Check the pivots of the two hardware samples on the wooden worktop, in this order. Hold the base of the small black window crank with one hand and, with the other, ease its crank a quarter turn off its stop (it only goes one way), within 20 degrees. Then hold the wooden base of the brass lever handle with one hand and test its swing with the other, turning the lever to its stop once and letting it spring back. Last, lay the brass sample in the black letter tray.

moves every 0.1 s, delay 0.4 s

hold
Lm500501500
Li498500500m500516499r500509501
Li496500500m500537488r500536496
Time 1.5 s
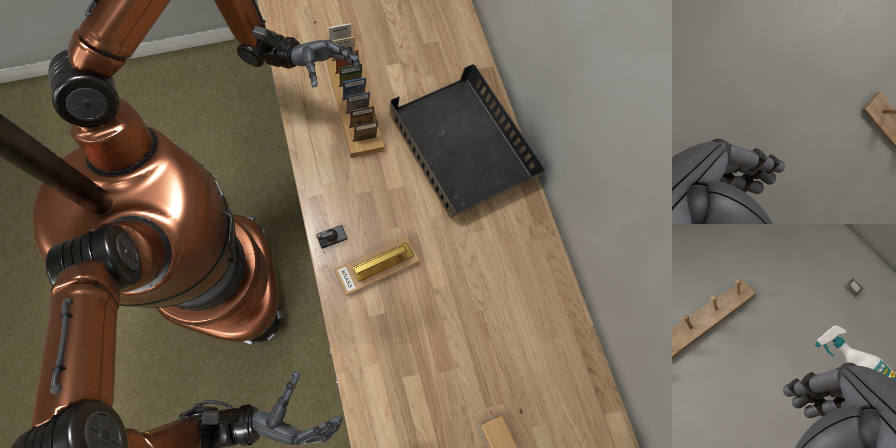C573 R488707237571484568569496427080t513490603i518589604m503590605r489590602e421646227 L498706397547482413414511451081t513510603i518411604m503411605r489410602e434648422

Li496500500m501547468r502554473
Li497500500m502535463r502543457
Lm501515473r502520463
hold
Lm500501495r500501494
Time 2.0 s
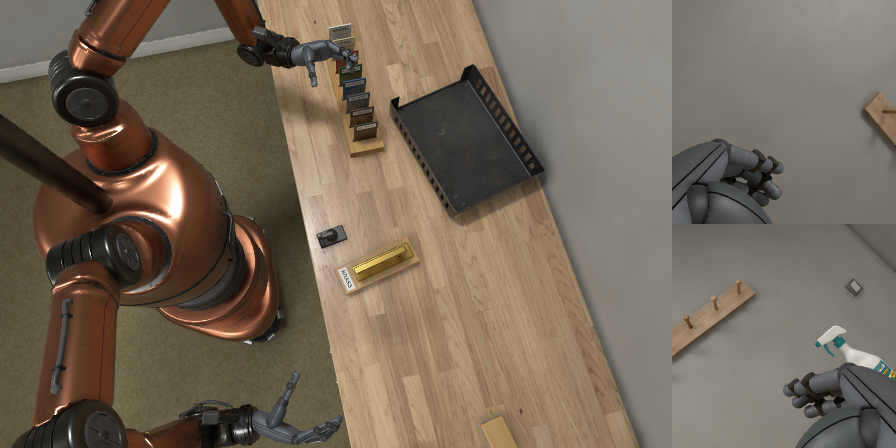C573 R488707237571484568569496427080t513490603i518589604m503590605r489590602e421646227 L498706397547482413414511451073t513510603i515411604m503439599r489435601e434648422

Lm500500496r500500496
Rm500499500 Lr500499496
Ri498500500m500484499r500491501
Ri496500500m500463488r500464495
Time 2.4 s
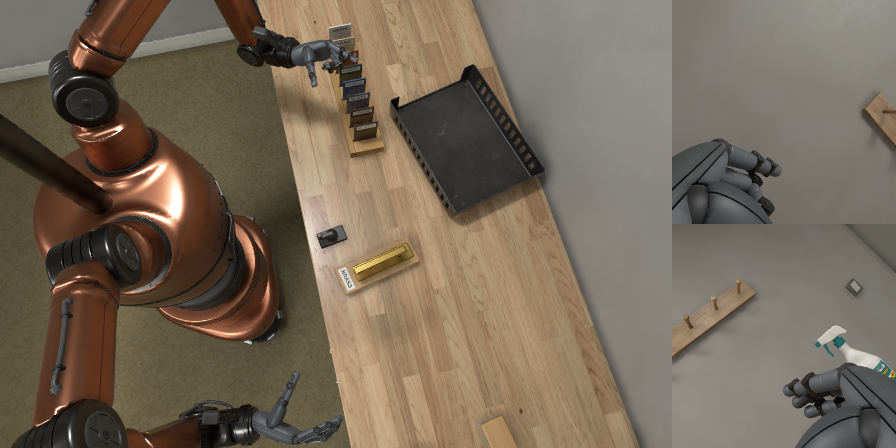C573 R488707237571484568569496427080t513490603i518589604m503590605r489590602e421646227 L498706397547482413414511451061t513511603i513411604m505463566r491467560e434648422

Ri496500500m501453468r502447473
Ri497500500m502465463r502457456
Rm501485473r502481464
Rm501496489r501496482
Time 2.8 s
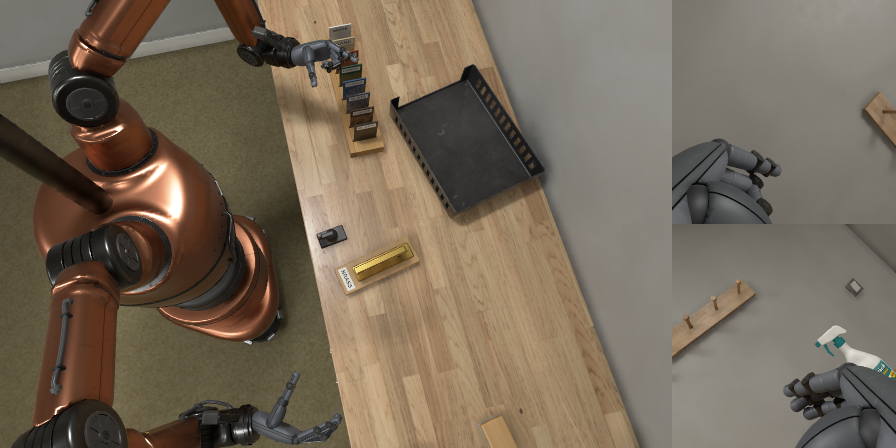C573 R488707237571484568569496427080t513490603i517589604m503579605r489584603e421646227 L498706397547482413414511451061t513511603i513411604m505463562r491466556e434648422

Rm500499495r500499494
Rm500500496r500500495
R500502500m500500497 L500502500
R500508500r500501498e500509500 L500508500e500509500
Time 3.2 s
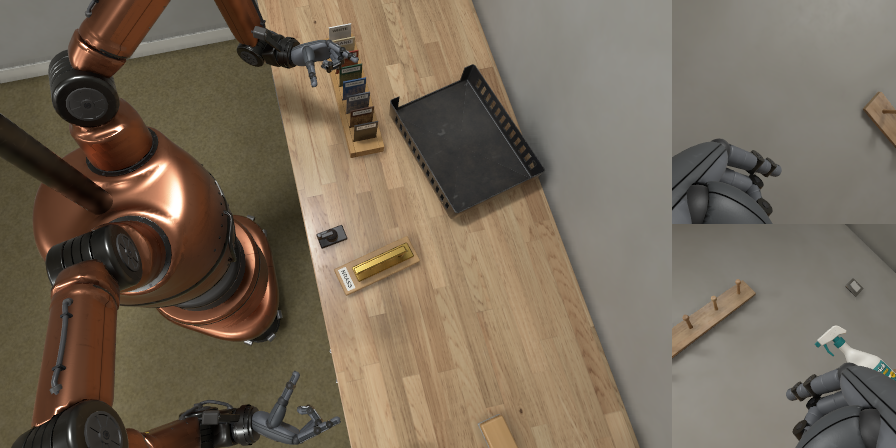C573 R488707237571484568569496427061t513490603i513589604m505537567r491533561e421646227 L498706397547482413414511451061t513511603i513411604m505463562r491466555e434648422

R500516500e500517500 L500516500e500517500
R500523500e501523499 L500523500e501523501
R500524500e501524498 L499524500e502524501
R500522500e500522499 L499522500e501522500
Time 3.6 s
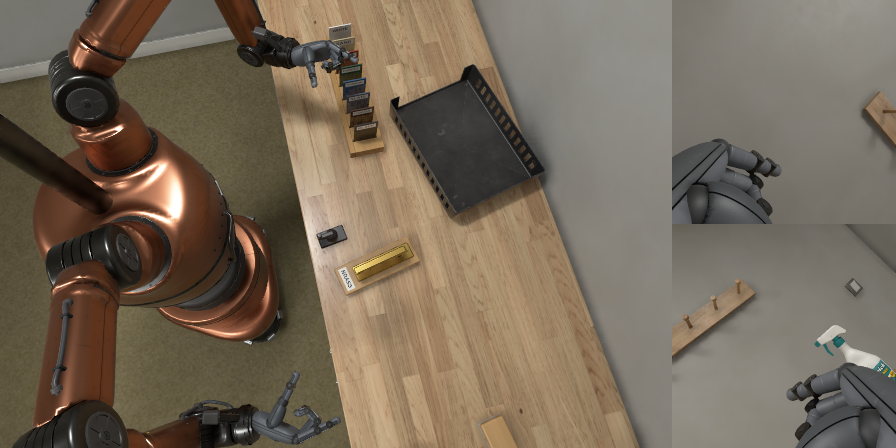C573 R488707237571484568569496427061t513489603i513589604m505537563r491533556e421646227 L498706397547482413413511451061t513511603i513411604m505463562r491466555e435649422

R499520500e500520500 L500520500e500520500
R499520500e500520500 L500520500e500520500
R500519500e500520500 L500520500e500520500
R500517500e499517502 L500517500e498517499
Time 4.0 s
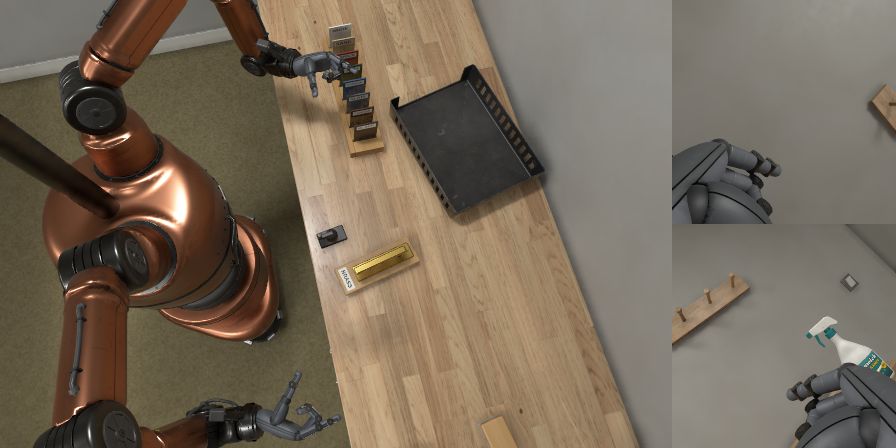C573 R488718237571484568569496427060t513489603i513589604m505536563r491534556e421655227 L498716397547482413413511451061t513511603i513411604m505463562r491466555e435658422

R500510500e498511504 L500510500e496511499
L499503500e498504499
hold
hold
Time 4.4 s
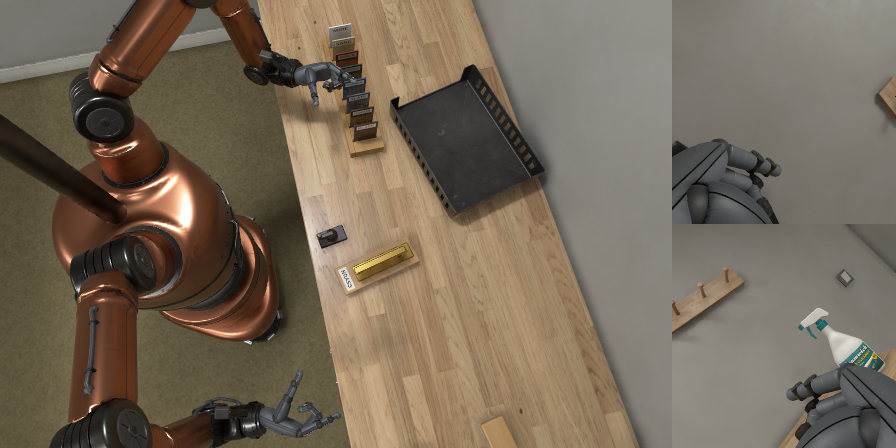C573 R488726237571484568569496427060t513489603i513589604m505536563r491534556e421664226 L498725397547482413413511451061t513511603i513411604m505463562r491466555e435667422

hold
hold
R500501507497498499500t500510501i500490501 L499502496502500501500
R500503514493495498500t500512501i500489501 L499504491504500502500
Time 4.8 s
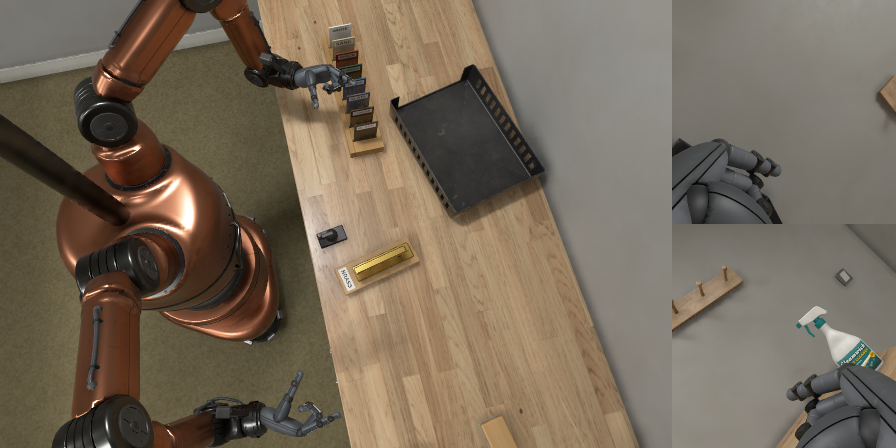C573 R488728237571484568569496427060t513489603i513589604m505536563r491534556e420667228 L498727397547482413413511451061t513511603i513411604m505463562r491466555e434669422

R501505521489492498500t500514501i500486501 L499506487505501503500
R501505525487491498500t500512500i500487500 L498507484506501504500
R501505528486490497500t500512500i500487500 L497509481508501505500
R501506529486490497500t500512500i500488500 L497510478509501505500
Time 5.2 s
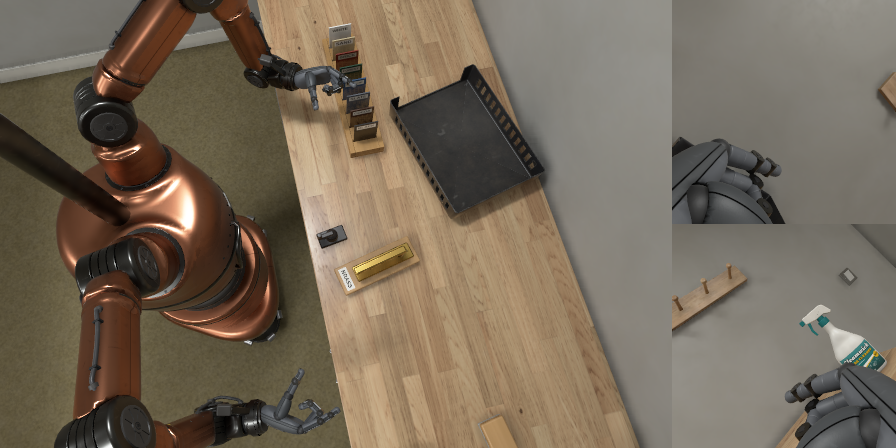C573 R488728239569485570570493429052t513495604i513582605m505536563r491534556e421667227 L498727396547484413413512451061t513511603i513411604m505463562r491466555e435669422

R501506529486490497500t500504500i500496500 L498510477509501506500
R501505529485490497500t501517497i502483497m500500498r500500498 L498510477509501506500
R502505529485490498500t500502500i500498500m500501500r501500500 L497510477509501506500
R502505529486489498500i499500500m500500501r500500501 L497510478509501506500
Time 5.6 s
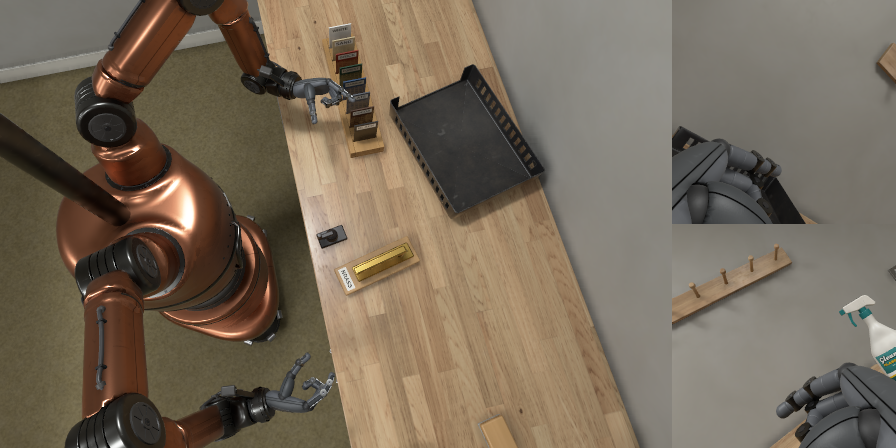C573 R488731251559498581579477443028t513510605i513566605m505536563r491534556e424668228 L497731388546496411412511454061t513511603i513411604m505463562r491466555e435667419

R501505529486489497500t499497501i498506501m500500501r500500501 L498511478509501506500
R501505529485490497500 L498511477509501506500
R502505529485490497500i500501500 L498510476509502505500e505493481
R501505530486490497500 L497510477509502505500
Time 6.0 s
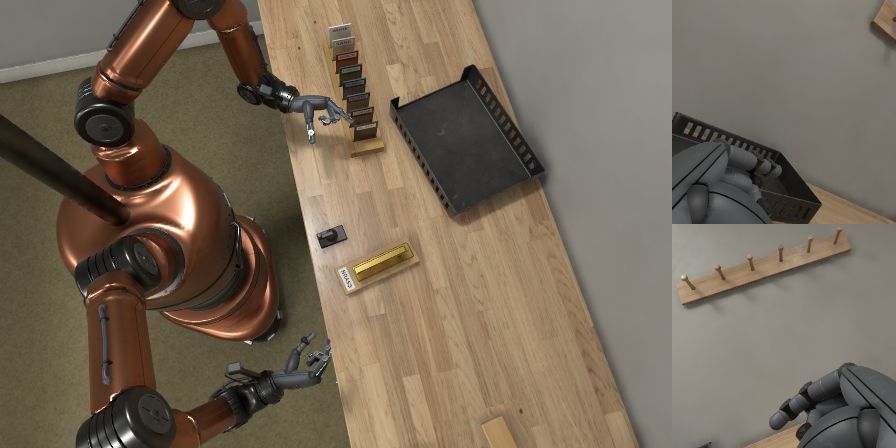C573 R489734264546515588585464462014t513520604i514557605m505537562r492534555e427667230 L496737378545512412411509456061t513511603i513411604m505463562r491466555e436664414

R501505530486490497500 L497511477509501506500
R501505530486490497500 L498510477509501506500
R502505530485490497500 L498510477509501506500
R502505530485490498500 L498510477509501506500
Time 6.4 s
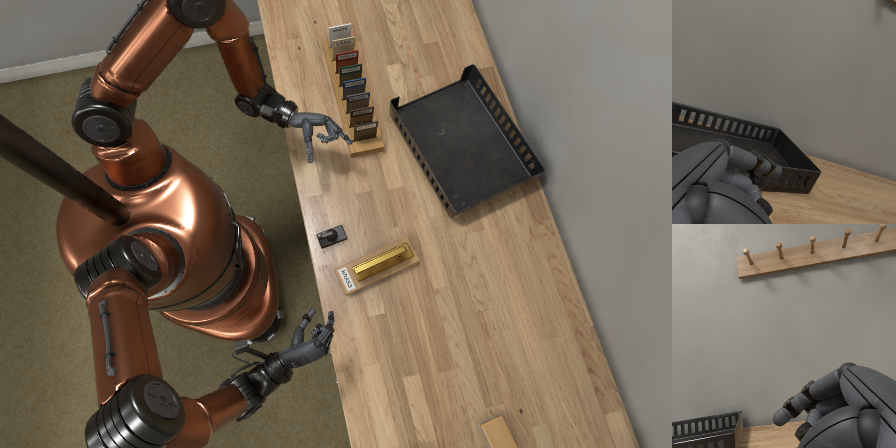C573 R489737277533533589588454484018t512518605i513560605m505537563r492534556e431665234 L495742368541528413409508459061t513511603i513411604m505463562r491466555e438661407

R501505530486490498500 L498510476509501506500
R501505530486490497500 L498510476509501505500
R501505530485490497500 L498510476509501505500
R501505531485490497500 L498511477509501506500
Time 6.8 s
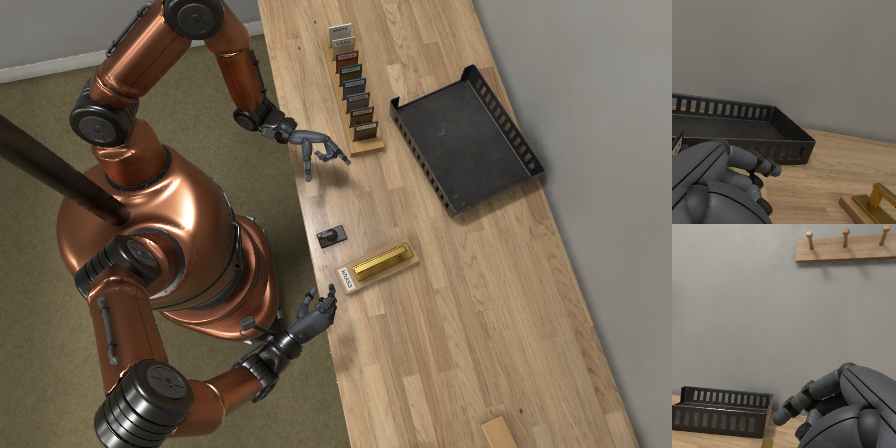C573 R490740290521551584586450508017t512518605i513560605m505537562r492534556e435662238 L494747358537543418408506461061t513511603i513411604m505463562r491466555e439659399

R501505531486490497500 L498510478509501506500e500496470
R501505531486490498500 L498509479508501505500
R501504529486490498500 L498508482507501504500
R501504527487491497500 L498507485506500504500
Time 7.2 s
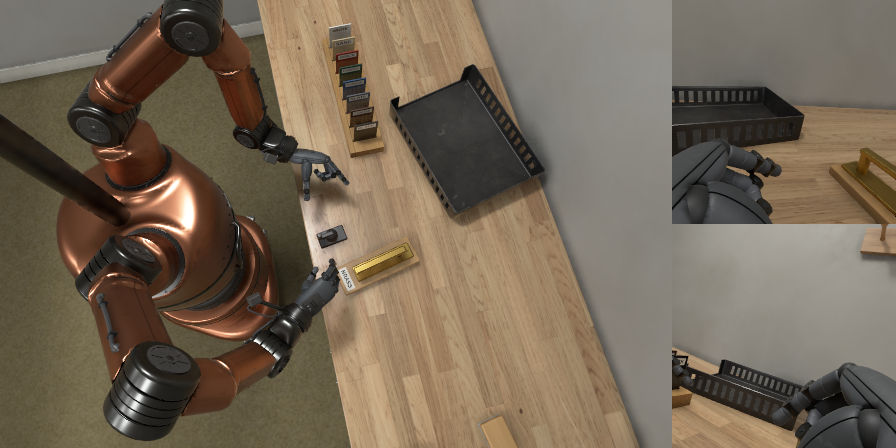C573 R490743303511567573581451532017t512518605i513560605m505537562r492534556e438658244 L493752348532556424407503463061t513511603i513411604m505463562r491466555e440657389

R500503522490493498500 L499505488505500503500
R500502515493495499500 L499503491504501502500
R500501508496498499500 L499502495
hold
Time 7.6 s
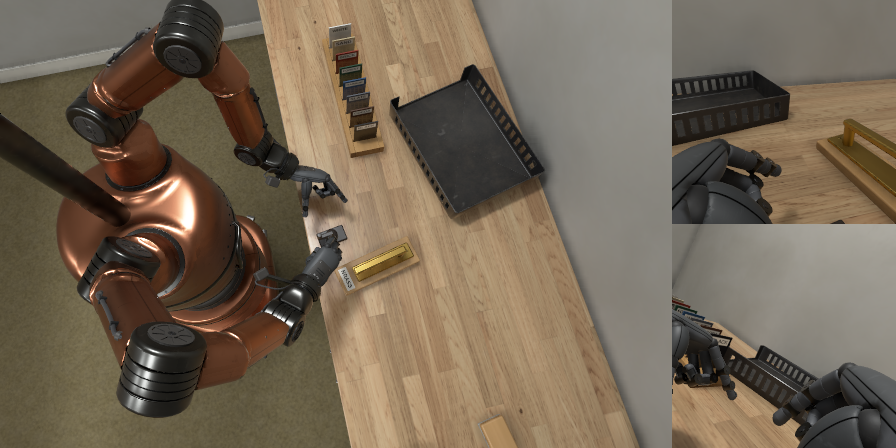C573 R491746315504581558573458554017t512518605i513560605m505537562r492534556e441655251 L491757340526567431406501465061t513511603i513411604m505463562r491466555e440655377

hold
hold
L501508497
L503518494
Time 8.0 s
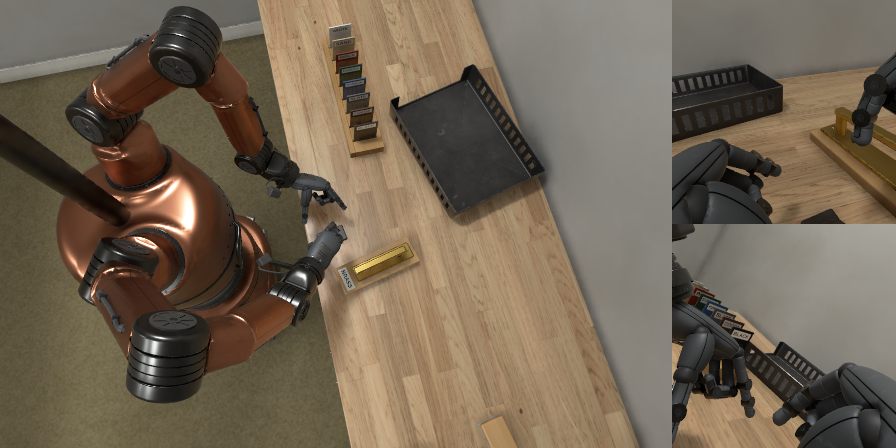C573 R491748321502586551569462562017t512518605i513560605m505537562r492534556e443654255 L491758337524571434406500465061t513511603i513411604m505463562r491466555e440655372

L504523493
L504524493
L503523494
L502520494
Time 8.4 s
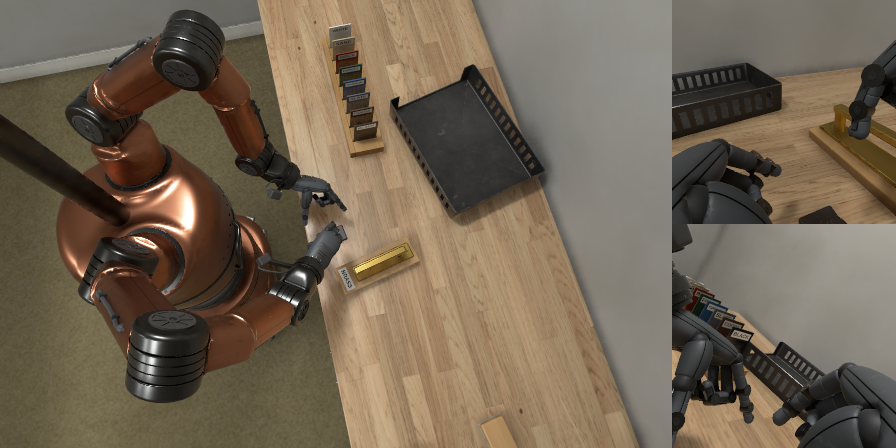C573 R491747321502586551569462562017t512518605i513560605m505537562r492534556e443654255 L491759336524571434406500466061t513511603i513411604m505463562r491466555e441656372

L502516494
L502514495
L501511497
L501507498e503507493
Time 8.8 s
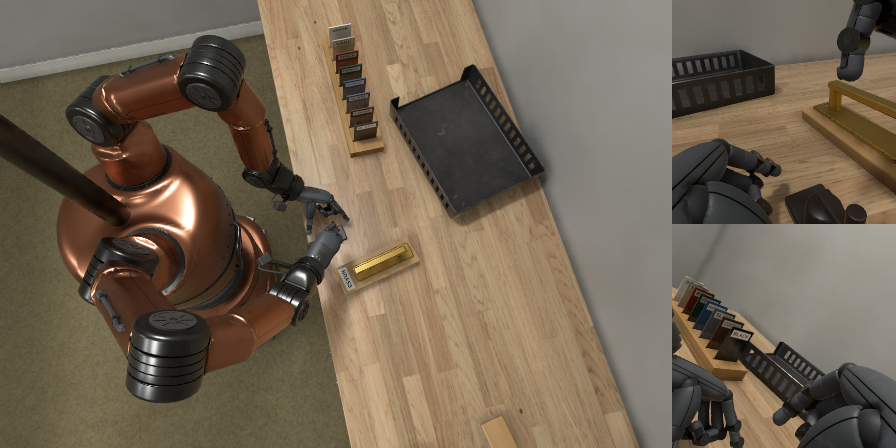C573 R491748321502586551569462562017t512518605i513560605m505537562r492534556e443654255 L493771333524571434406500466061t513511603i513411604m505463562r491466555e447666367

L500504499
hold
hold
R499509508 L500501499t498494501i499505501
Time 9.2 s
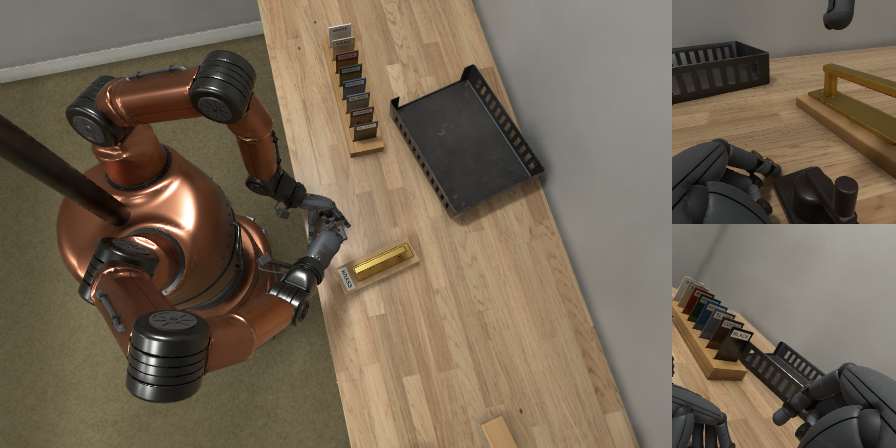C573 R491748321502586551569462562017t512518605i513560605m505537562r492534556e443654255 L494776331524571434406500466061t513511603i513411604m505463562r491466555e451672365

R497517517e516516499 L500500499
R496522521500501500500 L500500499i499507501
R496524520 Lt498491501i499509501
R497523517 Li499509501
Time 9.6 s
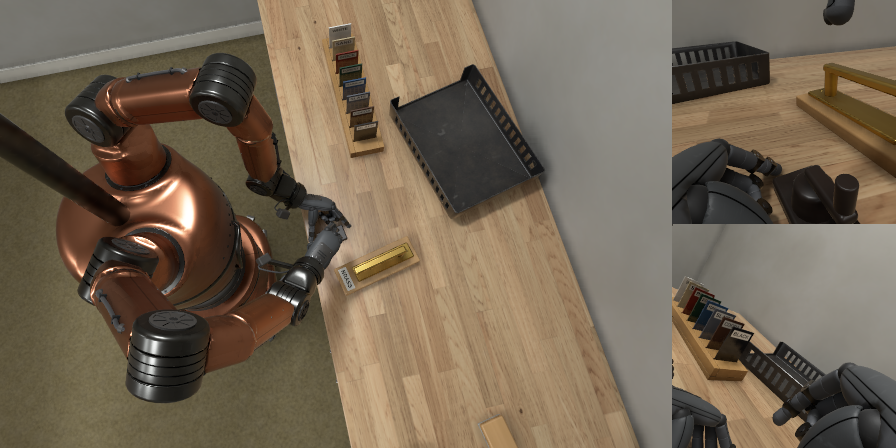C573 R491747321502586551569462562017t512518605i513560605m505537562r492534556e443654255 L494777331525570434406500466062t514512603i514411604m505463562r491466555e451672364

R498520511e518515510 Lt498492501i499509501
R499516505e514510510 Lt498493500i499508500
R500512501e510507508 Li499508500
R500507500 Lt498493500i499508500
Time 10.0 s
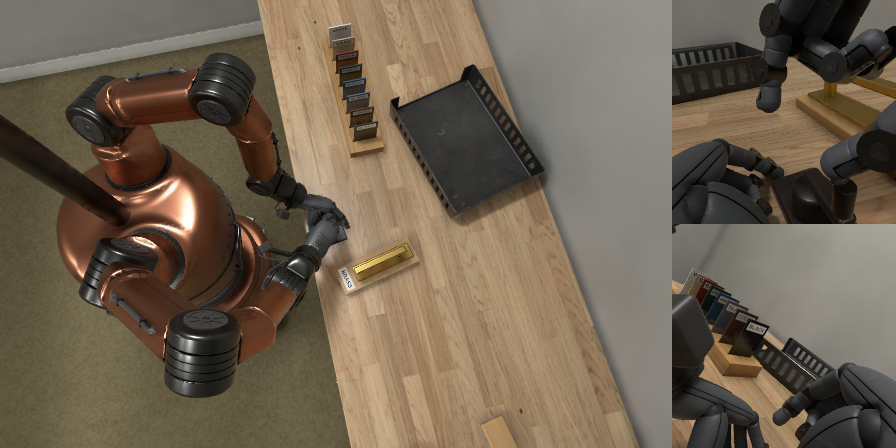C573 R490756329502586551570462561017t512518605i513560605m505537562r492534556e452662256 L494776331525571434406500466055t514507604i514415604m505463562r491466555e451672364

Lt498491501i499510501
Lt499484501i500517501m501500497r500500498
Lt499477500i500524500
R500499499 Lr500500497
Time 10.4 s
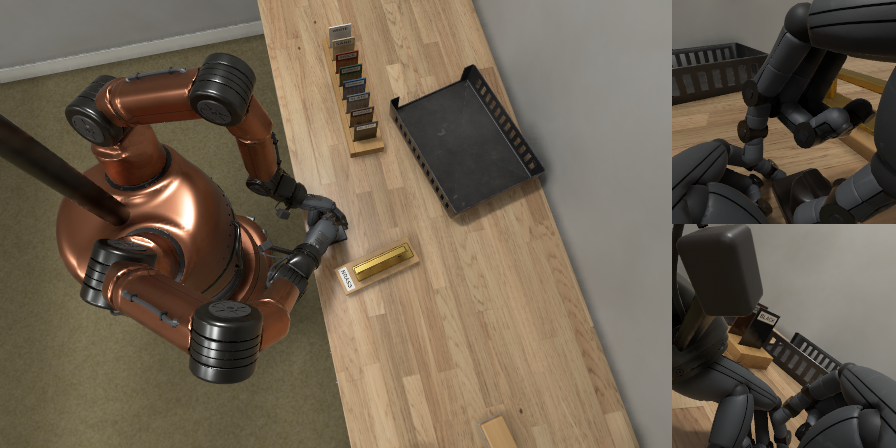C573 R489764332502586551570462561017t512518605i513560605m505537562r492534556e459667260 L494776331525570434406501466046t515501604i514421604m505463562r491466555e451672364

R501499497 Lt499477499i500524499m500500497
R502500496 Lr500500498
R502500495 Lm500500497r500500498
R501500494
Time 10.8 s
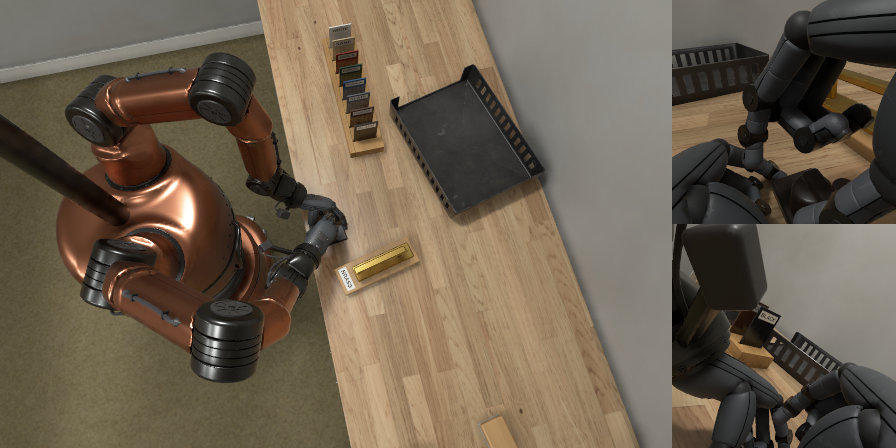C573 R489764332503586551570462561017t512518605i513560605m505537562r492534556e459668260 L494776331525570434406501465044t515499604i514422605m506463560r491466554e451672364

R502500492 Lm500500498r500500498
R503500491
R504500491 Lm500500498r500499498
R505500490
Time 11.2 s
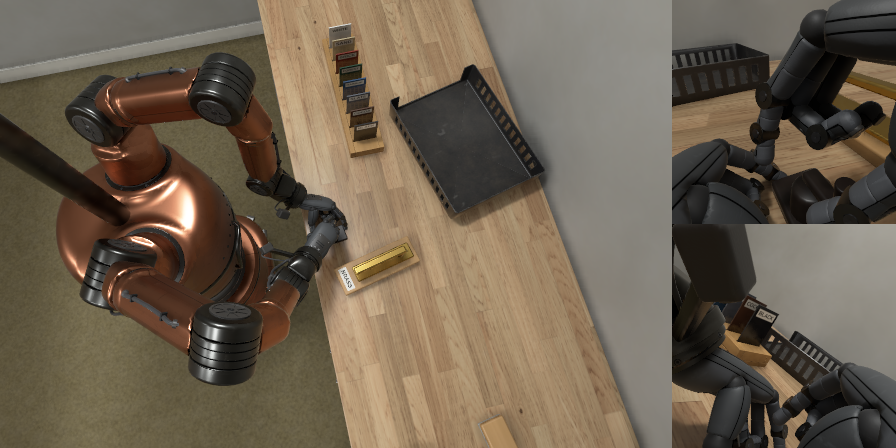C573 R490764330503586551570462561017t512518605i513560605m505537562r492534556e459667259 L494776331525570434406501465044t515499604i514422605m506463556r491466551e451672364

R507499491
R508499492 Lm500499499r500499499
R509500494
R510500495
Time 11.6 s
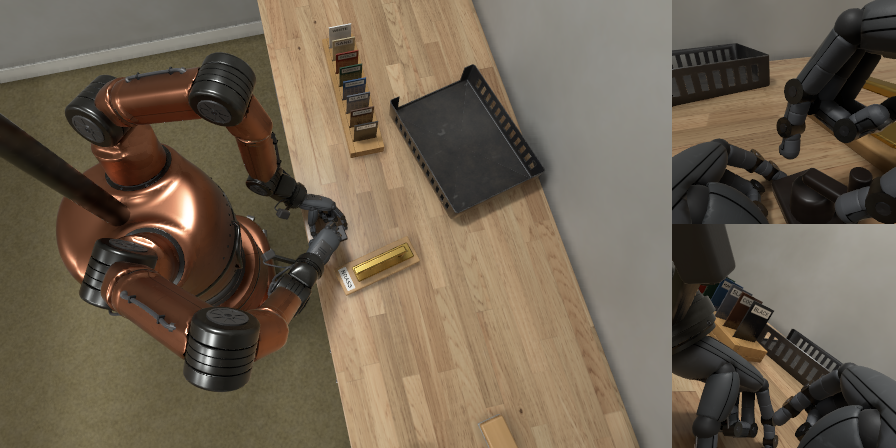C573 R491764326503586551570462561017t512518605i513560605m505537562r492534556e457667257 L494776331525570434406501465044t515499605i514422605m506463554r491466549e451672364

R509500497
R508500498
R505500499
hold
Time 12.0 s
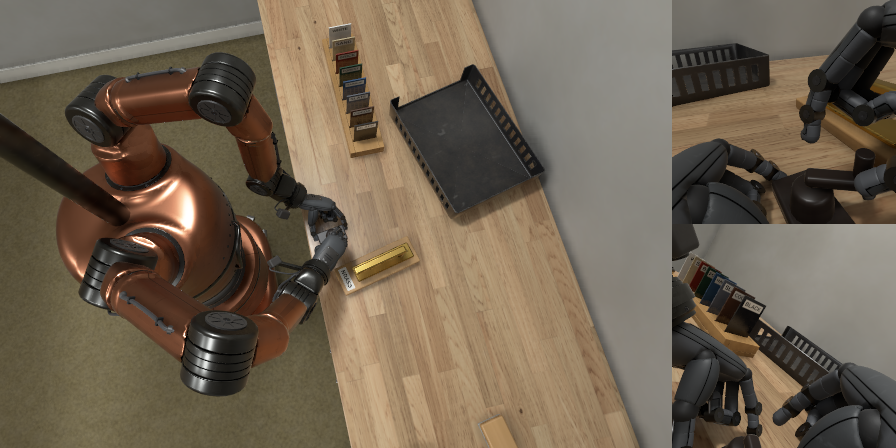C573 R495764323503586551570462561017t512518605i513560605m505537562r492534556e457667256 L494776331525570434406501465044t515499605i514422605m506462553r491465548e451672364

R500499500
R497498499
R496494499
R497489498
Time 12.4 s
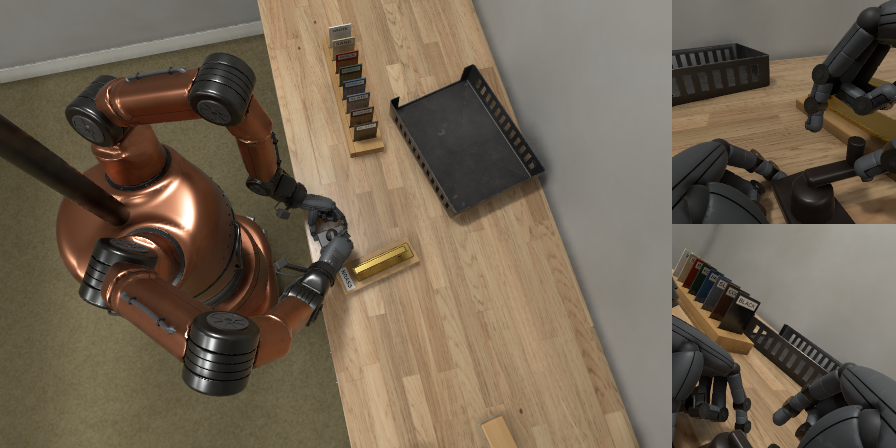C573 R497764322502586551569462561017t512518605i513560605m505537562r492534556e457668256 L494776331525570434406501465044t515499605i514422605m506462553r491464548e451672364

R498484499
R498482500
R499488500
hold
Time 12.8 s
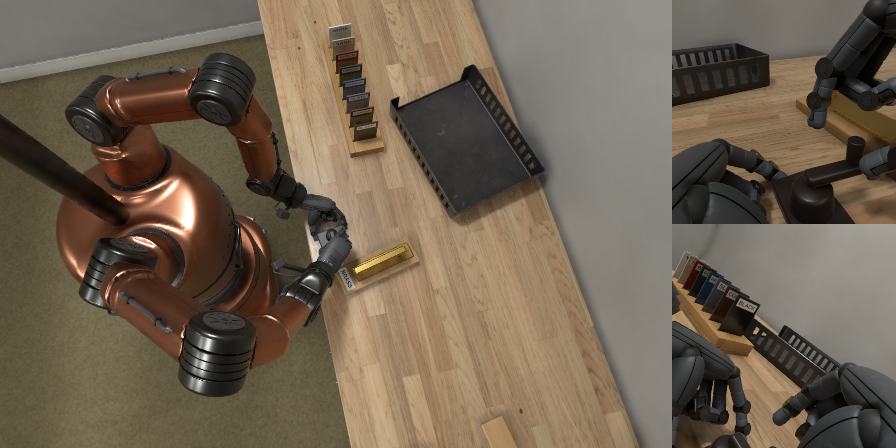C573 R496763321503586551570462561017t512518605i513560605m505537562r492534556e456667256 L494776331525570434406501465044t515499605i514422605m506462553r491464548e451672364

R500499500
hold
R500499500t500494500i500506500 Lt498483500i500518500r500499499
R500493499499499498500t500482500i500518500 Lt499494500i500506500r500500499
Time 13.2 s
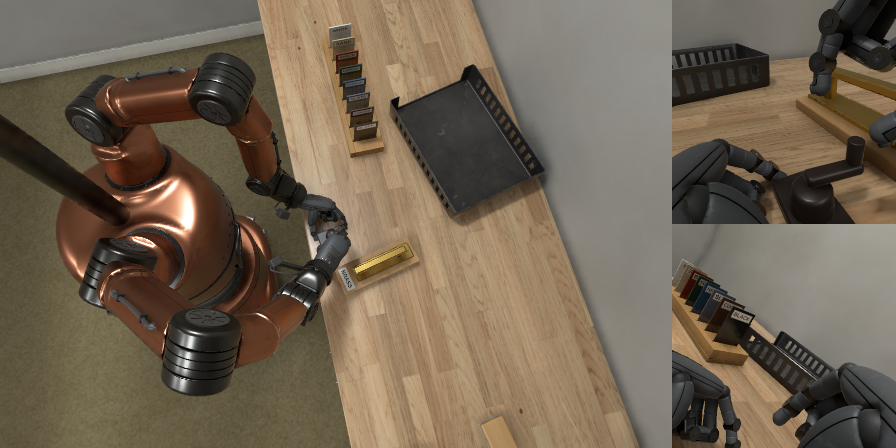C573 R496757321503586551570462561017t512518605i513560605m505537562r492534556e452661256 L494776331525570434406501465044t515499605i514422605m506462553r491464548e451672364

R500488497498496496500t500472499i500525500 Lt500501500i500499500r500501500
R500492494496493492500i500521498 Lt500503500i500497500r500501501
R500499491494490489500i500511498 Lt500505500i500495500r500500501
R500501490493489488500 Lt498511498i499489498m500501504r500501504
R500502490493489488500i500503499 Lt497511498i498488497m500500505r500501505
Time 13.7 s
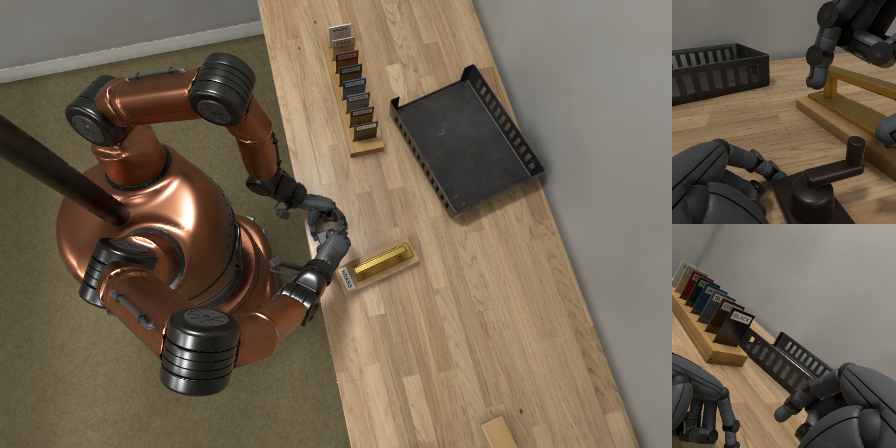C573 R496756321503586550569461562027t512512605i513567606m505537562r492534556e451660256 L494776331525570434406501465045t515500604i514422605m506462553r491464547e451672364

R500503491493489488500 Lt496510497i497491496m500500505r500501505
R500502491492489488500 L499498500m500500505r500500504
R500502490493489488500 L498489503t497502498r500500503
R499502490493488487500 L497478507t499499501i500501501m500501503
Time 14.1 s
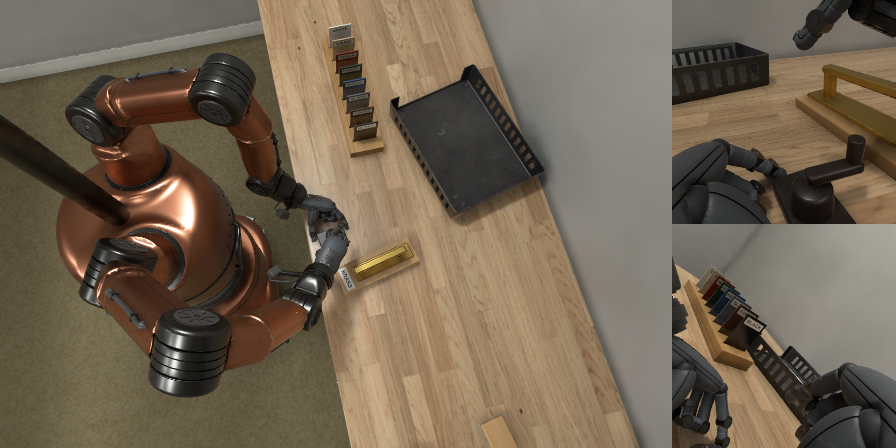C573 R496754318510589544554458573059t512490603i513587604m505537562r492534556e449658256 L494776331525571434406501466054t516505604i515416605m506462554r491465549e451672364

R499502491493488487500 L497466508t501496501i501503502
R499503491493489488500e496502493 L497459507501501500500t502496502i501504502
R498503490493489488500e491510477 L501465500503505497500t501498501
R499502489493489488500e487514468 L506475492505509494500
